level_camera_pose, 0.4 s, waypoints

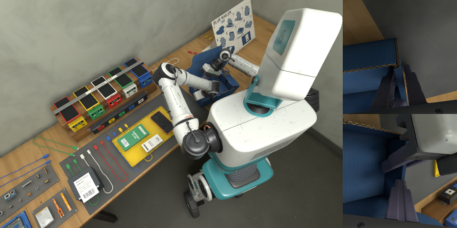R 144 972 777, -55 79 -27, -72 -61 -32, 0. L 148 1023 744, -21 89 41, -89 -1 -45, 20. Base. Camera 1049, -1 85 52, 100 1 0
R536743444445579473428439468000 L537756436479589541411499455020 B500500500

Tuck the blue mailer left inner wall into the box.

R536743444449582474425442467000 L537756436478589541411499454000
